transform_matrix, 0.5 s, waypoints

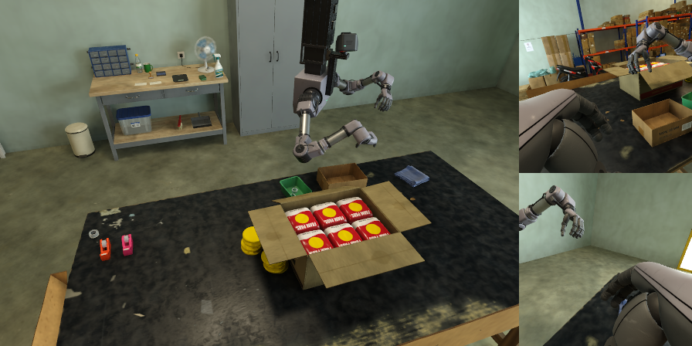R 402 -241 333, -28 45 -85, 58 78 22, 72, tips 14 4 124, 24 90 125, 5 90 125, -15 90 122, -36 87 110. L 401 240 358, -28 -44 -85, -59 78 -21, 48, tips 15 -15 124, 23 -78 125, 5 -78 125, -14 -78 122, -35 -79 110. Base. Camera 584 -2039 1340, -35 73 -59, 90 43 0
right matrix: -0.762 0.585 -0.278 0.402 0.435 0.780 0.450 -0.241 0.480 0.222 -0.849 0.333; gripper: 0.072; thumb: 0.014 0.004 0.124; index: 0.024 0.090 0.125; middle: 0.005 0.090 0.125; ring: -0.015 0.090 0.122; little: -0.036 0.087 0.110
left matrix: -0.758 -0.590 -0.279 0.401 -0.444 0.780 -0.441 0.240 0.478 -0.211 -0.853 0.358; gripper: 0.048; thumb: 0.015 -0.015 0.124; index: 0.023 -0.078 0.125; middle: 0.005 -0.078 0.125; ring: -0.014 -0.078 0.122; little: -0.035 -0.079 0.110
base: 0.000 0.000 0.000

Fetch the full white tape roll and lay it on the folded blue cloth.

right matrix: -0.762 0.584 -0.279 0.402 0.435 0.781 0.449 -0.241 0.480 0.220 -0.849 0.332; thumb: 0.015 0.004 0.124; index: 0.025 0.090 0.125; ring: -0.015 0.091 0.122; little: -0.037 0.090 0.109
left matrix: -0.758 -0.590 -0.277 0.400 -0.444 0.779 -0.443 0.239 0.477 -0.213 -0.853 0.357; gripper: 0.047
base: -0.104 -0.117 -0.145
